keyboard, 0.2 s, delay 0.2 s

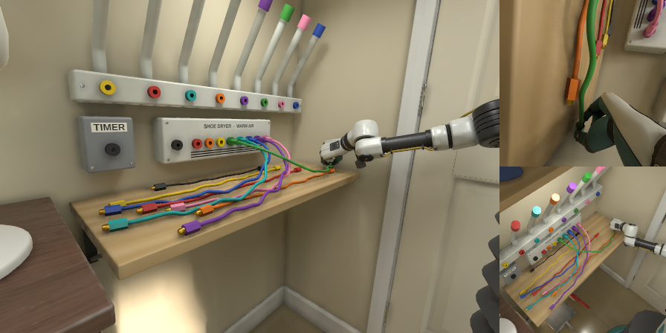R 335 177 966, 27 58 77, -96 10 26, 3, tips 15 33 124, 16 59 125, 7 44 66, -9 41 58, -21 41 53. Base. Camera 979, 1 20 98, 100 -3 0

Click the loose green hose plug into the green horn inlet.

> d1 r10 s1 x3
